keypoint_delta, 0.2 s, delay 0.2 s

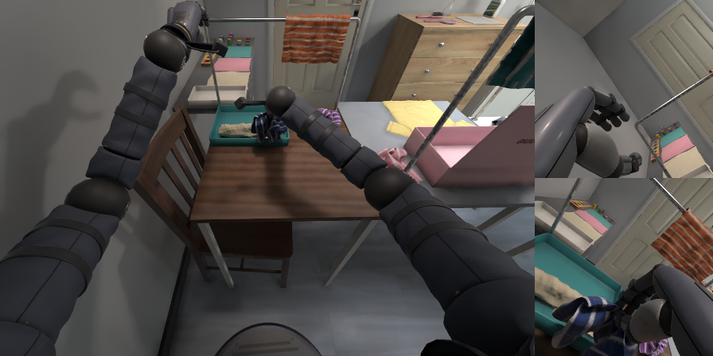R 12 387 647, -1 91 41, -3 -41 91, 0, tips 16 44 122, 21 58 125, 4 56 125, -13 52 122, -27 54 110. L -171 161 668, 4 56 83, -2 83 -56, 45, tips 15 -17 124, 21 -77 125, 4 -77 125, -12 -78 122, -28 -79 109. Base. Head -4 48. Camera 1346, 0 74 67, 100 0 0

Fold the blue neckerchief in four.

R503500436499501498499501498t501512495i500490496m501496498r500500500l500500500 L501499499499504498499497503t500500500i500500500m500500500r500500500l500500500 B500500500
